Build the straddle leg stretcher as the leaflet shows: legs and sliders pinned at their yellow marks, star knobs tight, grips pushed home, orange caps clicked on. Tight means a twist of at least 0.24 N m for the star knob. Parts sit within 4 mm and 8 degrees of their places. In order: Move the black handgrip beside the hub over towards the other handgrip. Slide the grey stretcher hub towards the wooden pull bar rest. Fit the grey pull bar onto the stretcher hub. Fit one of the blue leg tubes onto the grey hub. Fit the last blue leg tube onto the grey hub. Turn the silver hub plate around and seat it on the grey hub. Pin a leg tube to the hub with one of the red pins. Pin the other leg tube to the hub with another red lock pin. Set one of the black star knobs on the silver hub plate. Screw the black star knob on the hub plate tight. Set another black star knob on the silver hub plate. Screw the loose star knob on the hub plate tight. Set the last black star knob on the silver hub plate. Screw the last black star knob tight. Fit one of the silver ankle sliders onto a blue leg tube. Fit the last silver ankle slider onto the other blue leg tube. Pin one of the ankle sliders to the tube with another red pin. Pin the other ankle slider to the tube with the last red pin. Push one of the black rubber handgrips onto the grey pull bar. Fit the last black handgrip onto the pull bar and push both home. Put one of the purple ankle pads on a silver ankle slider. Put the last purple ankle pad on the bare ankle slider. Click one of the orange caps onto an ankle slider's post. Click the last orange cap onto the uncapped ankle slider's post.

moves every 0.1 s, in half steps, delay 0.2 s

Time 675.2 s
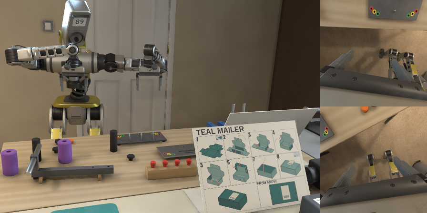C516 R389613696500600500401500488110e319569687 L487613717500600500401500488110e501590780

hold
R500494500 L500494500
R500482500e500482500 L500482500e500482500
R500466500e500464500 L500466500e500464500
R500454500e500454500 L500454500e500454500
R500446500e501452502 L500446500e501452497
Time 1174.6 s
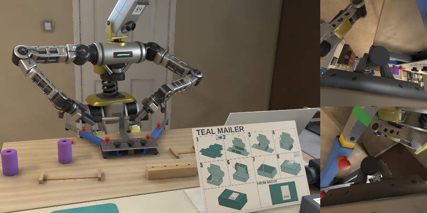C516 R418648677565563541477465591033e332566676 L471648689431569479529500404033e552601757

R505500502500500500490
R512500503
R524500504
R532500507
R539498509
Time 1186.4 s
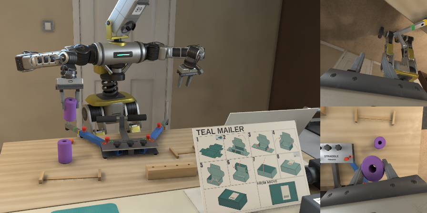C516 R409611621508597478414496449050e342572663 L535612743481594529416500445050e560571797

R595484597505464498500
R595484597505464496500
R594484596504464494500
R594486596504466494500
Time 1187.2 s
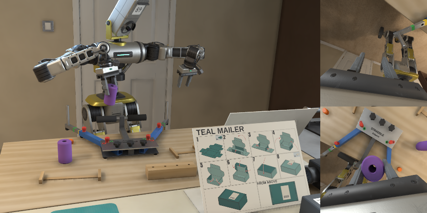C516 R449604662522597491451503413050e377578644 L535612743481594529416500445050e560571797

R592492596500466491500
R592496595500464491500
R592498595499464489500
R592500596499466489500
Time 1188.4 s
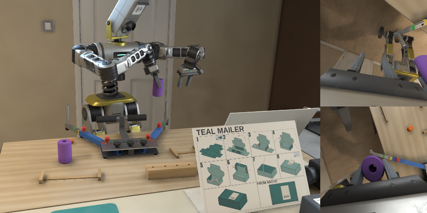C516 R504610722539591510524500403050e442579660 L535612743481594529416500445050e560571797

hold
hold
hold
hold
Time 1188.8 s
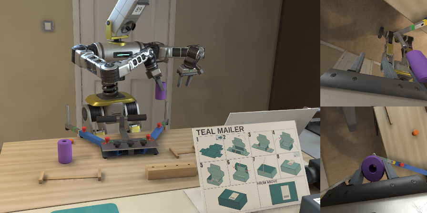C516 R505613722541591511525500403050e442580659 L535612743481594529416500445050e560571797

R504498500
R512498503
R525500506
R534502507
R536506508
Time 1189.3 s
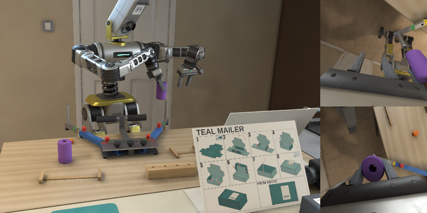C516 R508613723541591511525500403050e443580661 L535612743481594529416500445050e560571797

R533510509
R520512506
R507514501
R500520500
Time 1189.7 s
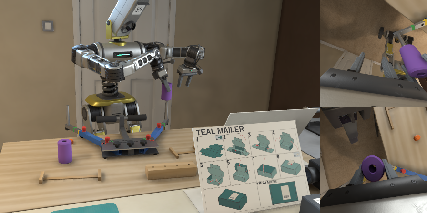C516 R514615725541591510525500403050e447580664 L535612743481594529416500445050e560571797

R500526500
R500530500
R499530498
R498526496
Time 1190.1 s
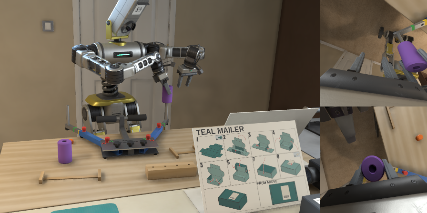C516 R514619725541590511525500403051e447582664 L535612743481594529416500445050e560571797

hold
R499508498500500500496
R500498500500500500509
R500498500500500500509
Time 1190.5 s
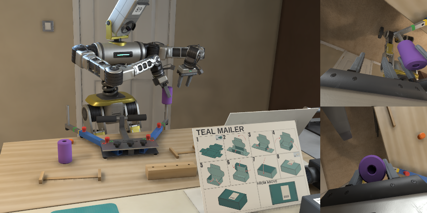C516 R514623725541591511525500403053e446585664 L535612743481594529416500445050e560571797

R500500500500500500509
R500500500500500500509
R500500500500500500509
R500498500500500500509
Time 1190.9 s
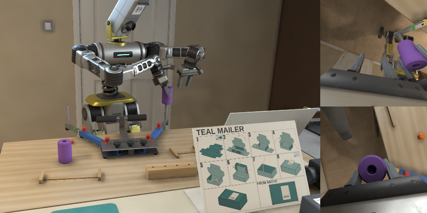C516 R514622725541591511525500403057e446585664 L535612743481594529416500445050e560571797

hold
R500500500500500500509
hold
hold
R500500500500500500509
R501500502
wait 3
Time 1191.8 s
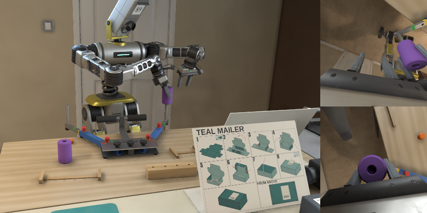C516 R514623725541591511525500403057e446585664 L535612743481594529416500445050e560571797

R500494500
R500488500
R500476500
R500466500
R500460500
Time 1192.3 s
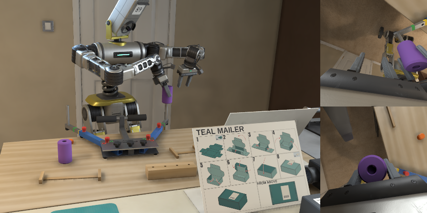C516 R514621725541591511525500403057e446584664 L535612743481594529416500445050e560571797

R500462500
R500472500
R500484500
R500492500
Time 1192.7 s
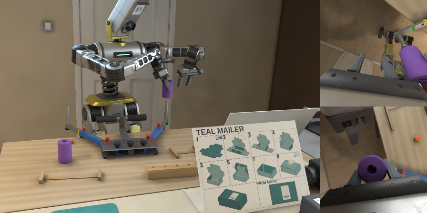C516 R514612725541591511525500403057e447580664 L535612743481594529416500445050e560571797

hold
hold
hold
R488502508
R477504517e499494498
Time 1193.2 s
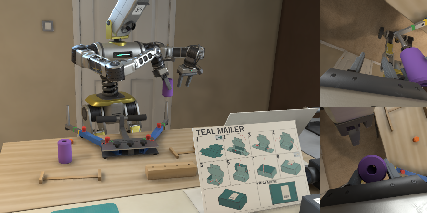C516 R514611725541591511525500403057e447579664 L535612743481594529416500445050e560571797

R465514525
R458522528
R471524518
R489520505
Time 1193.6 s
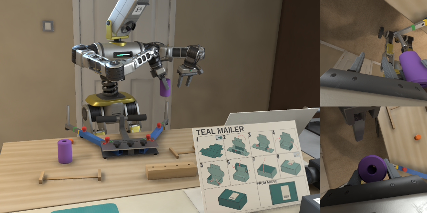C516 R508613729541591511525500403057e447580664 L535612743481594529416500445050e560571797

hold
hold
R500500500
hold
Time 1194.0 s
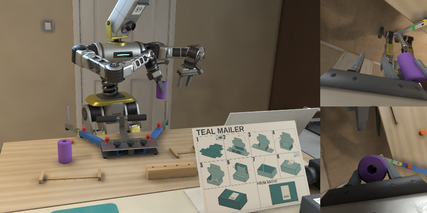C516 R506617730541591511525500403057e446581664 L535612743481594529416500445050e560571797

hold
R505500498
R512500492498500501500
R520498486
R528500480
R532506479
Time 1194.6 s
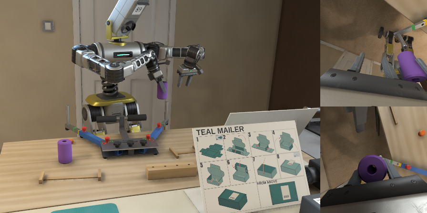C516 R508617729541591510525499403057e447581664 L535612743481594529416500445050e560571797

R528510480
R517512488
R506514495
R502520499
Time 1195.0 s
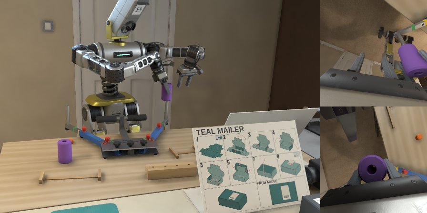C516 R514618725540591510525500403057e447581664 L535612743481594529416500445050e560571797

R500528500
R500530500
R500528500
R498518501
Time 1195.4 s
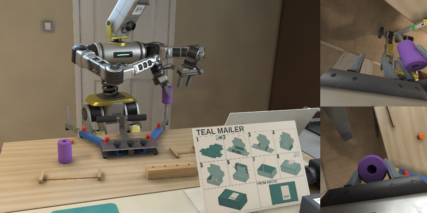C516 R514624725541591510525499403057e446584664 L535612743481594529416500445050e560571797

hold
hold
hold
R500508500
R500518500
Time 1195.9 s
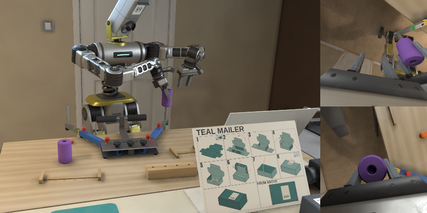C516 R514626725541591510525499403057e446586664 L535612743481594529416500445050e560571797

R500532500
R500546500
R502556499
R502560499
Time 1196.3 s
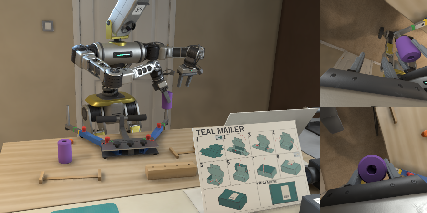C516 R514633725541591510525499403057e445589665 L535612743481594529416500445050e560571797

R500558500
R498552501
R497538499
R500524500
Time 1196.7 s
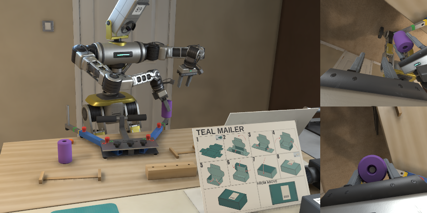C516 R514645725541591510525499403057e443595666 L535612743481594529416500445050e560571797

R500512500500500500509
hold
R500504500498500501497
hold
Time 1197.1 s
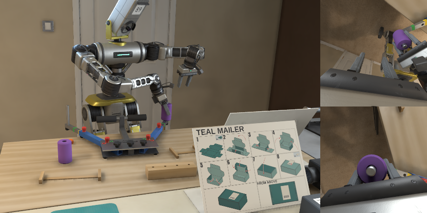C516 R514649725541591510525499403057e442597666 L535612743481594529416500445050e560571797

hold
R500500500
hold
hold
R500500500500500500521
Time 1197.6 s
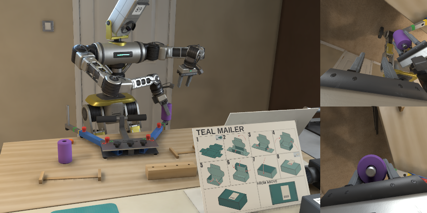C516 R514649725541591510525499403054e442597667 L535612743481594529416500445050e560571797

hold
hold
hold
R500494500e504490498
R500486500
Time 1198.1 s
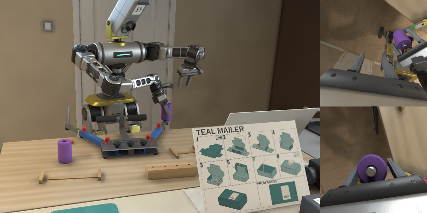C516 R514649725541591510525499403075e442597667 L535612743481594529416500445050e560571797

R500472500
R500456500
R500452500
R500464500
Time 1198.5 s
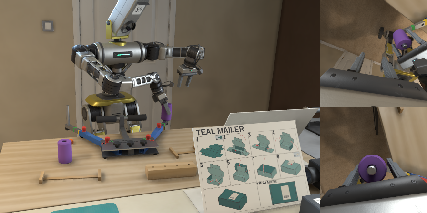C516 R514645725541591510525499403075e443595666 L535612743481594529416500445050e560571797

R500480500
R501490502
hold
hold
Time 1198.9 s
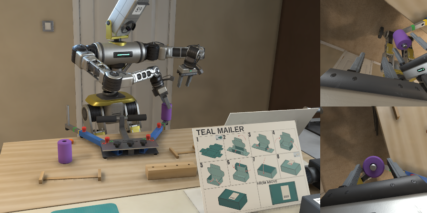C516 R514637725541591510525499403075e444591665 L535612743481594529416500445050e560571797

hold
R498486496503506503500
R494466492504514505500
R478442477509526509500
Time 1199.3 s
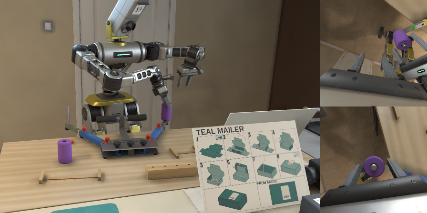C516 R514637725540591510525499403075e444591665 L535612743481594529416500445050e560571797

R460426457512536512500
R443432434515542513500e454472453
R430448420514544516500
R422464410514546516500
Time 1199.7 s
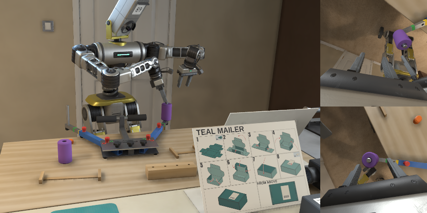C516 R506622716535593508499509400075e439586659 L535612743481594529416500445050e560571797

R416476408514546516500
R415484405511546515500
R415490405509546516500
R415498405509548516500
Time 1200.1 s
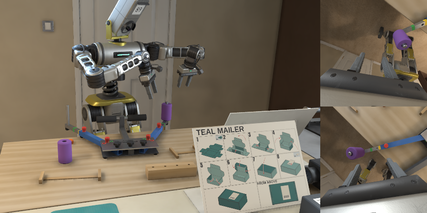C516 R489616696528596507465516408075e421585648 L535612743481594529416500445050e560571797

R415502405509548516503
R415504405507548516500
R415506405507548515500
R417508404504548514500
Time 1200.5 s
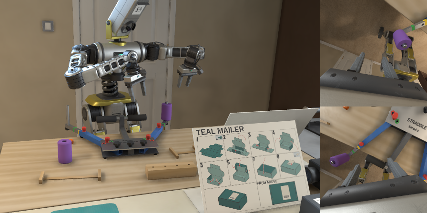C516 R471616675519598505433516427078e399584643 L535612743481594529416500445050e560571797

R415510405504548514500
R417512406504548514500e415484512
R418514408502548514503
R417514406500548513500
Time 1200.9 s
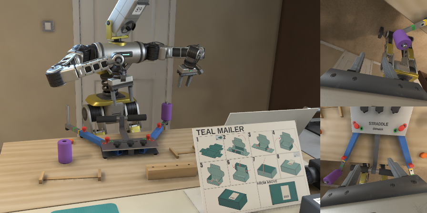C516 R455617657512599503413512452078e383583644 L535612743481594529416500445050e560571797

R416516407499546512500
R416516407499544512500
R418518408498538510500
R421518409499524507500
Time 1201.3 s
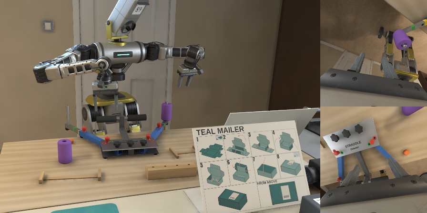C516 R438621637504600501401504486081e367581648 L535612743481594529416500445050e560571797

R421518409
R421520409
R421522409
R423522412e491494504
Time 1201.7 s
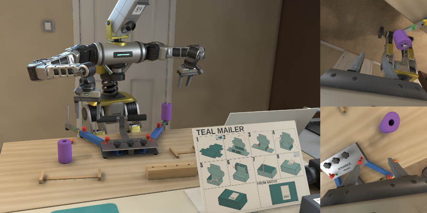C516 R418625614500600501400500501081e358579652 L535612743481594529416500445050e560571797

R430520420e498494501
R448516440
R470512463
R487506482
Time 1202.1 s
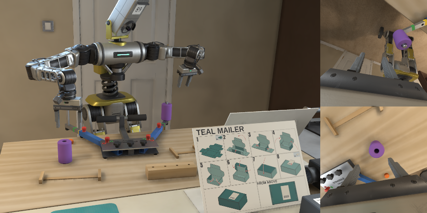C516 R404629599500600501400500501081e357578652 L535612743481594529416500445050e560571797

hold
hold
hold
hold
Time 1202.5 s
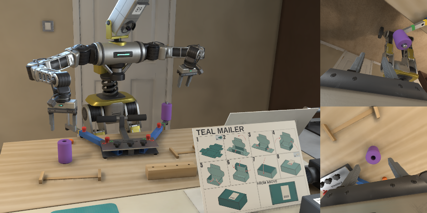C516 R402630595500600500400500500081e358579652 L535612743481594529416500445050e560570797

hold
R500508500
R502518499
R503534501
R501546502499502498500
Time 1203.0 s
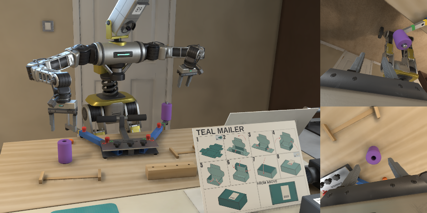C516 R402632595500600500400500500081e358579652 L535612743481594529416500445050e560570797

R500556500
R500560500
R500558500
R500552500
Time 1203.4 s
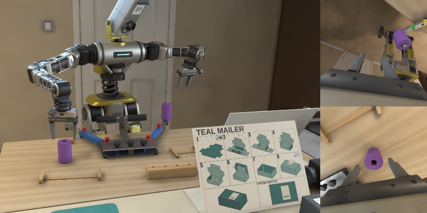C516 R402644595500600500400500501081e358583653 L535612743481594529416500445050e560570797

R500538500
R500524500
R500510500
hold
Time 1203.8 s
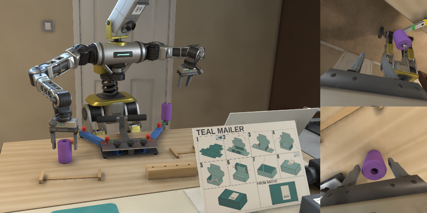C516 R402652595500600500400500501081e360586653 L535612743481594529416500445050e560570797

hold
R500500500500500500473
hold
hold
hold
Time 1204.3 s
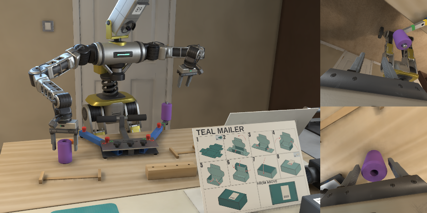C516 R402653595500600500400500501064e360586653 L535612743481594529416500445050e560570797

hold
hold
hold
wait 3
R500490500
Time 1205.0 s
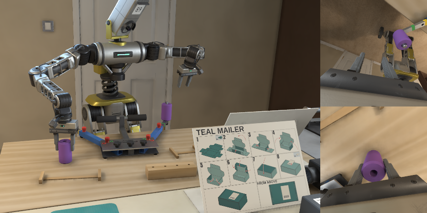C516 R402653595500600500400500501054e360586653 L535612743481594529416500445050e560570797

R500480500500500500497
R500462500500500500496
R504446505500496500509
R521432526500484500497
R540426550500472500500e484472503
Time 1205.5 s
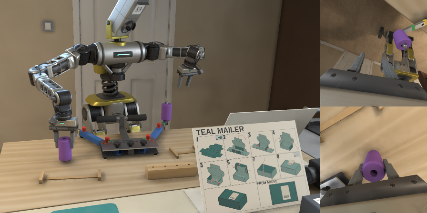C516 R402647595500600500400500501052e358584653 L535612743481594529416500445050e560570797

R555428567500466500500e489474501
R562436577501462502500
R564442583503462501500
R564446583502464499500
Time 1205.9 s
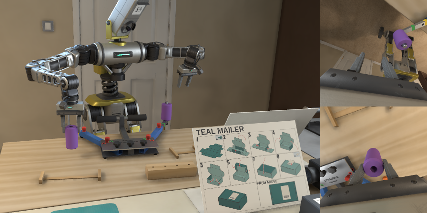C516 R411631607500600499402500480051e356579653 L535612743481594529416500445050e560571797

R563450579502464499500
R557456573502468499500
R545468554500476500500
R529482535501484502500
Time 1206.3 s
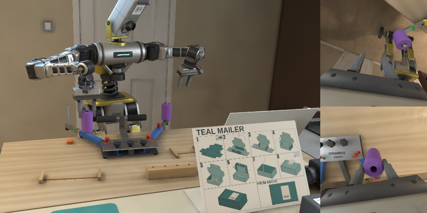C516 R424620624500600499411500454051e359578651 L535612743481594529416500445050e560571797

R514492516
R504498505502498499500
hold
hold
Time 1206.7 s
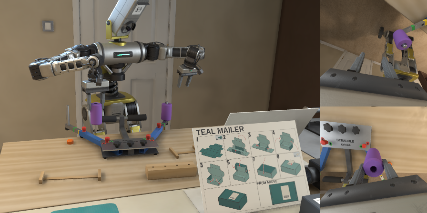C516 R429616630499600500416499446051e362578650 L535612743481594529416500445050e560571797

B500500497
B499500489
B497500478
R497500499 L499500498 B495500466
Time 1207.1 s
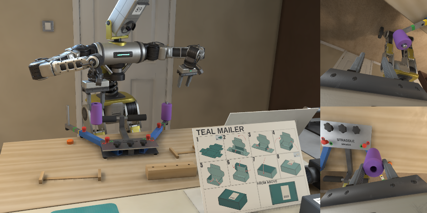C516 R429616631500600500416500446051e360578651 L535612742481594529416500446050e560571795

B494500455
R498500501 L499500498500502500500 B493501445
R498500501 B492501437
B491500431
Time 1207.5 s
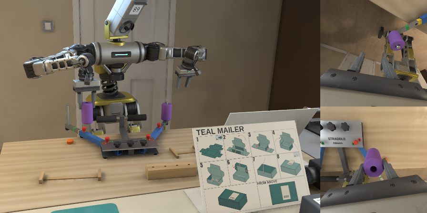C516 R413616634500600500410500456051e346578663 L532612733484594531410500456050e563571781

B491500426
B490501423
R500500500 L500500500 B490501422
B490501423
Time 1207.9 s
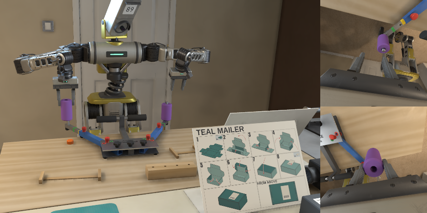C516 R389616643500600500404500474051e331578682 L524612718491594534404500473050e564571762

R498500501500502500500 B491501425
R500500500 B491501430
B492500437
B493500445
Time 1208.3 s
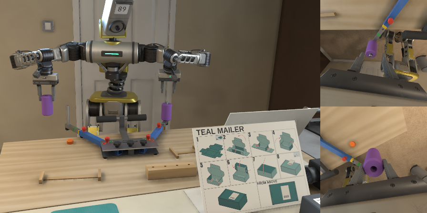C516 R362616660500600500400500497051e314578712 L511612702499594535400500496050e560571736

B494500454
R502500499 B495500464
B497500475
L503500501 B499500488
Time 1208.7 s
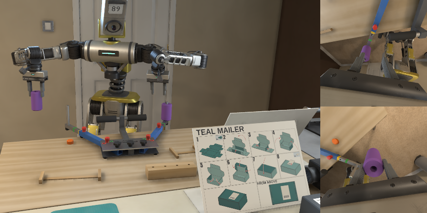C516 R344616678500600500401500516051e306578739 L498612692505594535401500515050e552571715

R503500497501498502500
hold
R500500500500500500500
R498500501
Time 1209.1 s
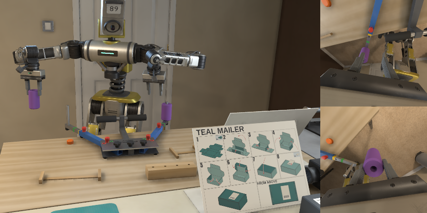C516 R342616681499600500402499518051e306578741 L496612691506594534402500518050e551571713

hold
hold
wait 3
R517494499500494500500
R540488495500488500500
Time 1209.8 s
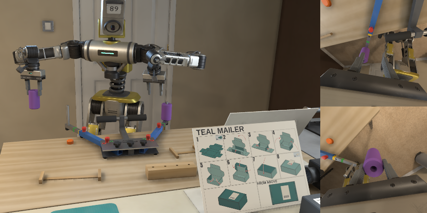C516 R342616681500600500402500519051e306578742 L496612691506594534402500518050e551571713

R575480490500480500500e522498448
R603474486500472500500e531470429
R620472483500466500500e541460417
R624474483500464500500e553458414
